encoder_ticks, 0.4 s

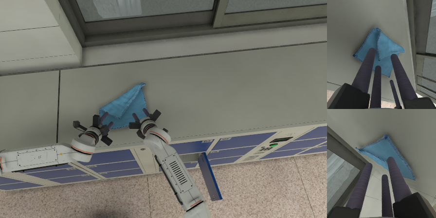R joints 133 60 53 100 -61 -46 105, 741 -274 1072, 64 38 -66, -57 -34 -75, 44. L joints 115 12 79 92 -89 -81 12, 710 -118 1072, 73 -12 -67, 66 -11 74, 44. Torso joints 654. Camera 343 -408 2153, 37 3 -93, 6 -100 0
3561,2731,2647,3185,1354,1522,3245,44,3362,2181,2943,3092,1034,1121,2185,44,654

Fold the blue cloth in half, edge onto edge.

3531,2730,2666,3160,1398,1519,3177,44,3359,2171,2932,3087,1029,1120,2203,44,654
